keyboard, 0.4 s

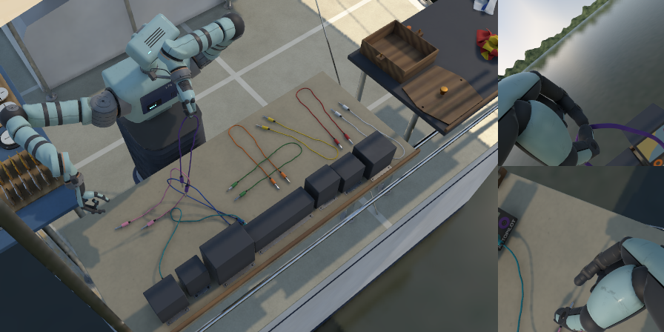R -542 1408 754, 86 50 -5, -44 71 -55, 18, tips 13 18 105, 13 61 105, 5 37 62. L -223 1144 919, 4 91 -41, -52 37 77, 0, tips 15 -31 91, 16 -44 91, 5 -38 53. Base. Camera 1628, -3 84 54, 100 3 0

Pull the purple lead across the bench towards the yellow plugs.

L> d38 f30 w41 i3 q11 j1
